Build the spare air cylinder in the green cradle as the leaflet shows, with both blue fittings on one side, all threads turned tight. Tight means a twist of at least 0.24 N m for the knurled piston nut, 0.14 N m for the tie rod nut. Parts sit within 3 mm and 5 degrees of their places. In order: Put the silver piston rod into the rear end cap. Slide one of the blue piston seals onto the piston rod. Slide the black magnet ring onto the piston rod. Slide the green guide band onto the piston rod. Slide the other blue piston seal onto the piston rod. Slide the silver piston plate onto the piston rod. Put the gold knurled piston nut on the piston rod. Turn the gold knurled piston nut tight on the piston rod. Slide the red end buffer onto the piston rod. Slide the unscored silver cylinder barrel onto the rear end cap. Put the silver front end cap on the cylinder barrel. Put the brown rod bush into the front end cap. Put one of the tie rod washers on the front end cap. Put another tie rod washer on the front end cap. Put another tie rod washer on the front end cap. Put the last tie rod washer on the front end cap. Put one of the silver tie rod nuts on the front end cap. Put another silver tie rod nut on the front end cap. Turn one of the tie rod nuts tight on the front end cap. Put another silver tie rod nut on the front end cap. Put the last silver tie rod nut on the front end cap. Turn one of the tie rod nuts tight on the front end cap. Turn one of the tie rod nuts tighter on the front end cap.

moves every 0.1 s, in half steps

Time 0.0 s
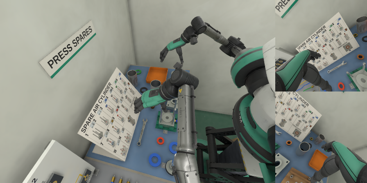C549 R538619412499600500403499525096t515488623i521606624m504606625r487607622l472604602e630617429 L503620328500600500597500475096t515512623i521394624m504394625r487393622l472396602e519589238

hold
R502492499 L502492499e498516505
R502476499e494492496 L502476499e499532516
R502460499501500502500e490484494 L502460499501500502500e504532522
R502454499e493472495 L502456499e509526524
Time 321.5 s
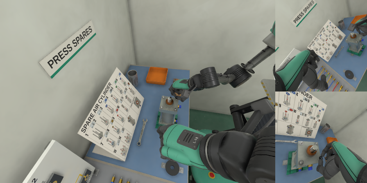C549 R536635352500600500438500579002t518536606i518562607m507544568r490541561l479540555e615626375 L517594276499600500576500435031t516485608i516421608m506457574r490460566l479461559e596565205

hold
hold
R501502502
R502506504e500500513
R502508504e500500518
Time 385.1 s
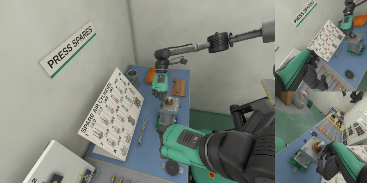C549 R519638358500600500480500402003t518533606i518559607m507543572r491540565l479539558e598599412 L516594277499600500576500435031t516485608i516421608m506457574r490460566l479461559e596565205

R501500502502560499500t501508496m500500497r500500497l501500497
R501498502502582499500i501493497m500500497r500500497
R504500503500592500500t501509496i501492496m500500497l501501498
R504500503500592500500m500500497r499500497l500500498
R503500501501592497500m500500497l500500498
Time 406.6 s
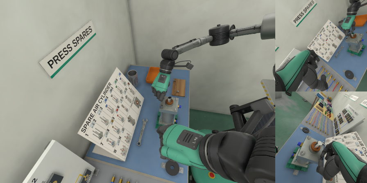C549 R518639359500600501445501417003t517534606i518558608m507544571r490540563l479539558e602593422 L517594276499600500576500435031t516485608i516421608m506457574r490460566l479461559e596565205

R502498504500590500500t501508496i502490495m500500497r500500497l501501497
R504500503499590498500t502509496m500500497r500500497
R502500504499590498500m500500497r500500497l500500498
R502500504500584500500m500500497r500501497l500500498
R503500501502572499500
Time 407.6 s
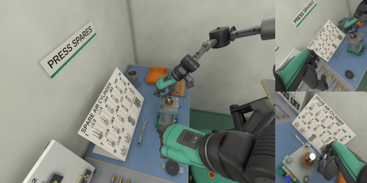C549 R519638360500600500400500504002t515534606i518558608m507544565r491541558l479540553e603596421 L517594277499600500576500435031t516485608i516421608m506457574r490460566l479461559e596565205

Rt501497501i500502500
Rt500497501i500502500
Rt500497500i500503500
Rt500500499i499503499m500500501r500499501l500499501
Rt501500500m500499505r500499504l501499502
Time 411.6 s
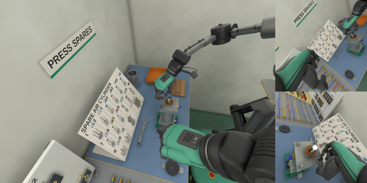C549 R519639359500600500413500451009t517530606i519563608m507543569r490540561l479540555e605594425 L517594276499600500576500435031t516485608i516421608m506457574r490460566l479461559e596565205

Ri499501500m500500504
Rt500501500i499500500m500500504r500500502l500500502
Rr500500502
Rm500500502r500500502l500500502
Rr500500502
R500492500
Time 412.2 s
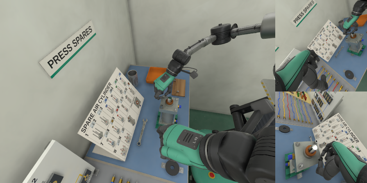C549 R519638359500600500413500451008t517531606i518564608m507543574r490540565l478540559e605594425 L517594276499600500576500435031t516485608i516421608m506457574r490460566l479461559e596565205

R500482500l501499501
R501478502
R502480504t500498500i500502499
R504488518t500497500
R509496536i500502500
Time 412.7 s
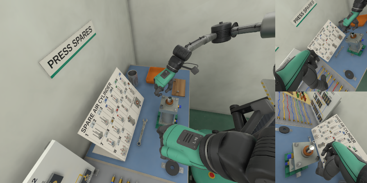C549 R519634362500600500413500451011t517529606i518565607m507543574r490540566l479539559e606592427 L516594276499600500576500435031t516485608i516421608m506457574r490460566l479461559e596565205

R517502561500498500500
R525508581500496500500
R536522585500486500500
R542536580500476500500
R546548569500468500500
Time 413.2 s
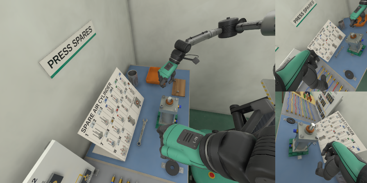C549 R528640383499600500420499440012t517528606i518566608m507543574r490540566l479539559e619592438 L517594277499600500576500435031t516485608i516421608m506457574r490460566l479461559e596565205

R546558562500464500500
R548564556500462500500
R550570551500462500500
R550574542500462500500e529508508
R552576537500462500500
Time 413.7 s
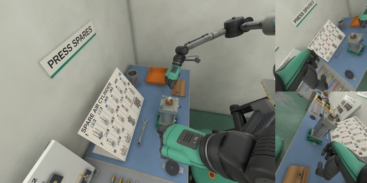C549 R542659396499600500446499416012t517528606i518566608m507543574r490540566l479539559e630594442 L517594276499600500576500435031t516485608i516421608m506457574r490460566l479461559e596565205

R549574536500464500500
R546572533500466500500
R533558521500474500500
R519542511500486500500
R507524505
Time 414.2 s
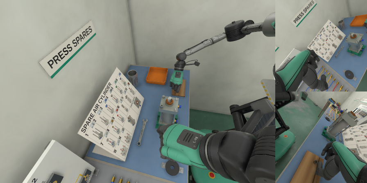C549 R551675403500600499466499406012t517528606i518566608m507543574r490540566l479539559e633599441 L517594277499600500576500435031t516485608i516421608m506457574r490460566l479461559e596565205

R501508502502498499500
hold
hold
R499510503
R500524504
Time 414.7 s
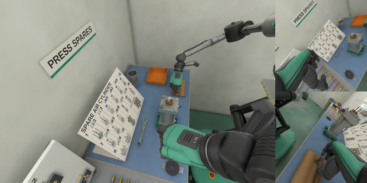C549 R551677403500600500467500406012t517528606i518566608m507543574r490540566l479539559e633599440 L517594276499600500576500435031t516485608i516421608m506457574r490460566l479461559e596565205

R500530504
R500528504501502502500
R500524500
R502520499
hold
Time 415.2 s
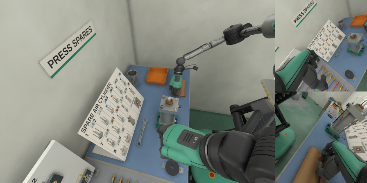C549 R551683403499600500466500406012t517528606i518565607m507543574r490540566l479539559e632603438 L517594276499600500576500435031t516485608i516421608m506457574r490460566l479461559e596565205

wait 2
R503502501
R504502503t500502500i500498500
Rt500505500i500496500
hold
R503502501i500496501
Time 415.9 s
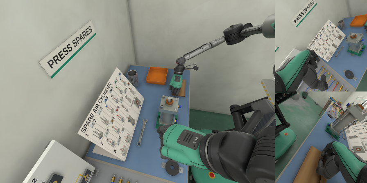C549 R551683404499600500466500406006t517532606i518562607m507543574r490540566l479539559e632603438 L517594276499600500576500435031t516485608i516421608m506457574r490460566l479461559e596565205

Ri500496501
Rt500502500i500496500
Rt500502500i500495500
Rt500499500i500499500
Rt501501499i501498499m500500498r500500499l500500499
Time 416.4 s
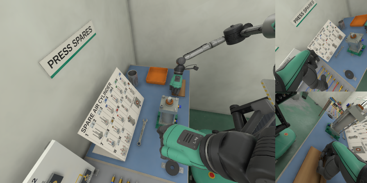C549 R551683403499600500466500406004t517533606i518559608m507543574r490540566l479539559e633603438 L517594276499600500576500435031t516485608i516421608m506457574r490460566l479461559e596565205

Rt501504497i501496497m500500497r500500497l500500497
Rt501505497m500500497
Rt501506498i501495498m500500497r500500497l501500497
Rt501505499m500500497r500500497
R501490502m500500497l501501498
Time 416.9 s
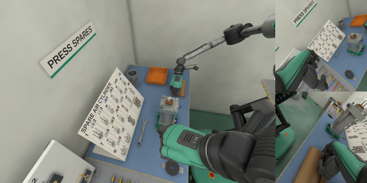C549 R552683404500600500466500406002t518534606i519558607m507543569r491540561l479539555e633603438 L517594276499600500576500435031t516485608i516421608m506457574r490460566l479461559e596565205

R501480502i500494498m500500497r500500497l500500498
R500466500t500505498m500500497l500500498
R499458494m500500497r499500497l500500498
R492442475e496476513
R485426456t501506497m500501498r500501498l500501499
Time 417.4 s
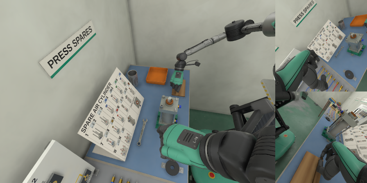C549 R550671400499600500466500406002t517534606i518558608m507543565r490540558l479540552e634598441 L517594277499600500576500435031t516485608i516421608m506457574r490460566l479461559e596565205

R481418445499502498500
R480416438500504500500
R479414436500504500500m500501499r499501499l500501499
R480414438
R479416436499502498500
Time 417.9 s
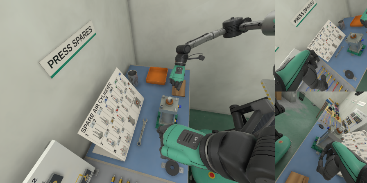C549 R545648383500600500463500407002t517534606i518558608m507545563r490541556l478541551e628594441 L517594276499600500576500435031t516485608i516421608m506457574r490460566l479461559e595565205

R479416436500504500500r500502499e462480490
R479416436e458476487
R480416438500502500500
R480420434499504498500
R479426430
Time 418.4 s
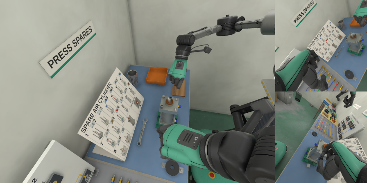C549 R540628367500600500461500408002t517534606i518558608m507545563r490543556l478541551e615588437 L517594276499600500576500435031t516485608i516421608m506457574r490460566l479461559e596565205

R473442419498502501500
R471460410498504501500
R470480403500504500500
R471502405
R479538432501504502500e467508456
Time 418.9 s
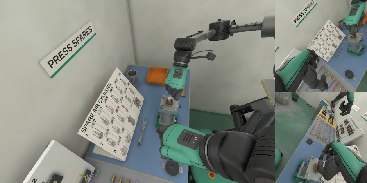C549 R531620341500600500458500409002t517534606i518558608m507545563r490543556l478541551e599587422 L516594276499600500576500435031t516485608i516421608m506457574r490460566l479461559e596565205

R487566466499504503500
R496564491498502501500
R500544500
R501522502
hold
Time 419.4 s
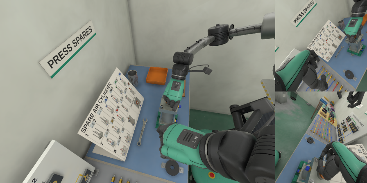C549 R530632338500600500457500410002t517534606i518558608m507545563r490543556l478541551e598591419 L517594277499600500576500435031t516485608i516421608m506457574r490460566l479461559e596565205

hold
hold
R503506501
R503512501
R503514501
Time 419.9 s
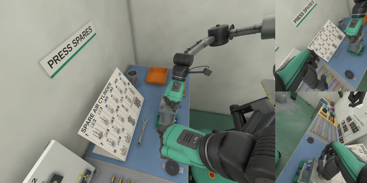C549 R530634338500600500457500410002t517534606i518558608m507545563r490543556l478541551e599592419 L517594277499600500576500435031t516485608i516421608m506457574r490460566l479461559e596565205

R503512501
R501508502
hold
hold
hold
R497504499
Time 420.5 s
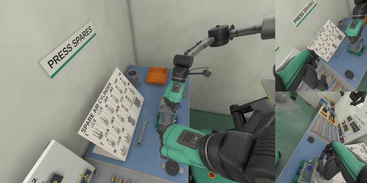C549 R530636339500600500457500410002t517534606i518558608m507545563r490543556l478541551e599593419 L517594276499600500576500435031t516485608i516421608m506457574r490460566l479461559e596565205

R496508500
R495508498
R495506498
R497506499
R500506500
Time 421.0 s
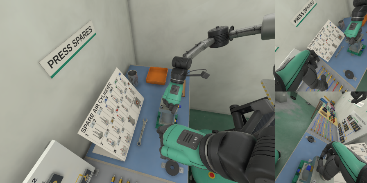C549 R529638338500600500457500410002t518534606i518558608m507545563r490543556l478541551e599593418 L517594276499600500576500435031t516485608i516421608m506457574r490460566l479461559e596565205

hold
hold
hold
R500502500
R500506500t500504498i501495498
Rt500501499i500498499
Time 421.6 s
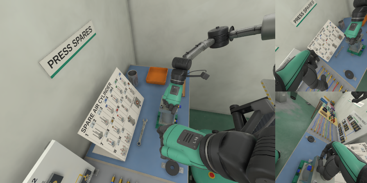C549 R529638338500600500457500410003t518534606i518558607m507545563r490543556l478541551e599594418 L517594276499600500576500435031t516485608i516421608m506457574r490460566l479461559e596565205

Rt500499500i500501500
Ri500502500
Rt500498500i500502500
Rt500497501i500502500
Rt500496501i500503500
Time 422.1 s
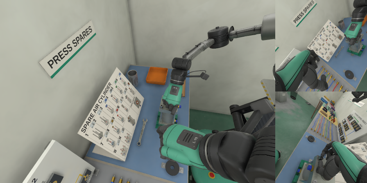C549 R529639338500600500457500410007t518531606i518561607m507545563r490543556l478541551e599594418 L516594276499600500576500435031t516485608i516421608m506457574r490460566l479461559e596565205

Rt500498500i499503500m500499503r500499502l500499502
Rm500499506r500497503l501497503
R500488500m500498507r500498506l501498505
R500478500m500499507r500499504
R500474500l500500502
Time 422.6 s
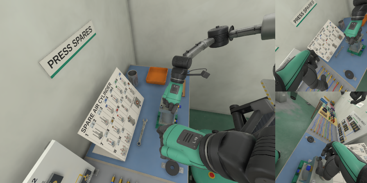C549 R529636338500600500457500410009t518530606i518564608m507543572r490541561l479539556e599593418 L517594276499600500576500435031t516485608i516421608m506457574r490460566l479461559e596565205

R500476500m500500503r500500502l500500502
R501486502r500500502
Rr500500502
Rr500500502l501500502
Rr500500502
R500494500t500498500i500502500r500500502
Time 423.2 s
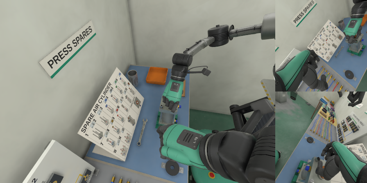C549 R529633339500600500457500410009t518530606i518564608m507543574r490541565l479539559e598592418 L517594276499600500576500435031t516485608i516421608m506457574r490460566l479461559e596565205

R500476500l500500501
R501454502
R504436518500498500500
R509428540e508466530
R516452572500498500500e529474548
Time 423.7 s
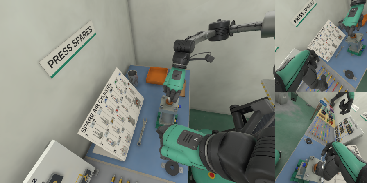C549 R530619344499600500458500409012t518528606i518566608m507543574r490541566l479539560e599587422 L516594276499600500576500435031t516485608i516421608m506457574r490460566l479461559e596565205

R521484597500496500500e546490557
R524504606e556500559
R524510606502496499500
R524526602
R521540597499498498500
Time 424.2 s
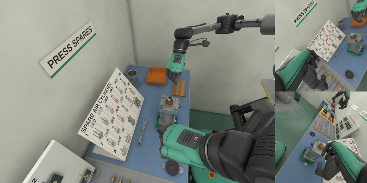C549 R537622373499600500460500408012t518528606i518566608m507543574r490541566l479539560e614586437 L517594277499600500576500435031t516485608i516421608m506457574r490460566l479461559e596565205

R520554589499498498500
R519564582502496499500
R519570582
R518570581500498500500
R518570581500498500500e535506512
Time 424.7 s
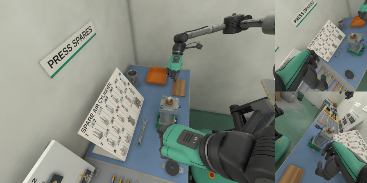C549 R542640396500600500462500407012t518528606i518566608m507543574r490541566l479539560e628590443 L517594276499600500576500435031t516485608i516421608m506457574r490460566l479461559e596565205

R518570581500498500500e530504510
R518570581500496500500e525508505
R518572581e519512502
R518570581500498500500
R518570581
